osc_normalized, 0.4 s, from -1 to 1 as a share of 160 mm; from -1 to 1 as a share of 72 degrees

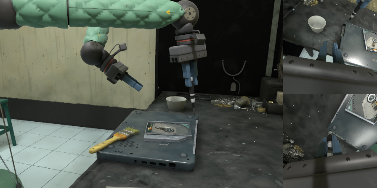R 1105 -40 138, 16 1 -99, -70 -71 -12, 14. L 911 22 98, 81 11 -58, 14 -99 0, 16. Camera 1162 -846 292, -26 94 -24, 96 27 0

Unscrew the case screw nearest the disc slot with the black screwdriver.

[0.000, 0.005, -0.001, -0.087, -0.016, 0.607, 1.00, 0.001, 0.003, -0.001, 0.000, 0.000, 0.000, 0.70]
